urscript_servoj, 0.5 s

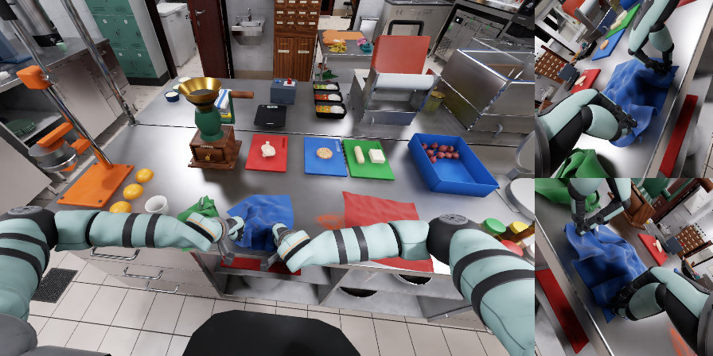R joints 58 28 -91 108 38 -85 116, 375 5 874, 4 2 -100, 95 30 4, 0, tips 12 31 105, 21 40 105, 3 42 106. L joints 45 55 -78 122 37 -68 87, 370 129 896, 0 0 -100, -90 43 0, 0, tips 11 -37 103, 20 -37 104, 3 -38 105. Torso joints 357. Base. Head 6 46. Camera 87 9 1488, 67 7 -74, 10 -100 0
servoj([1.0122, 0.4938, -1.5930, 1.8765, 0.6593, -1.4892, 2.0248]) # right
rq_move(255) # right
set_thumb([0.012, 0.031, 0.105]) # right
set_index([0.021, 0.040, 0.105]) # right
set_middle([0.003, 0.042, 0.106]) # right
servoj([0.7922, 0.9618, -1.3678, 2.1361, 0.6432, -1.1904, 1.5185]) # left
rq_move(255) # left
set_thumb([0.011, -0.037, 0.103]) # left
set_index([0.020, -0.037, 0.104]) # left
set_middle([0.003, -0.038, 0.105]) # left
set_torso([0.357])
set_base([0.000, 0.000, 0.0000])
set_head([0.0982, 0.7994])

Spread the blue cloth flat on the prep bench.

servoj([1.0175, 0.5048, -1.5817, 1.8993, 0.6764, -1.5076, 2.0247]) # right
set_thumb([0.014, 0.051, 0.098]) # right
set_index([0.016, 0.028, 0.100]) # right
set_middle([0.004, 0.035, 0.103]) # right
servoj([0.8051, 0.9695, -1.3606, 2.1500, 0.6669, -1.2029, 1.5191]) # left
rq_move(254) # left
set_thumb([0.015, -0.051, 0.098]) # left
set_index([0.016, -0.030, 0.101]) # left
set_middle([0.004, -0.033, 0.102]) # left
set_head([0.1002, 0.7989])
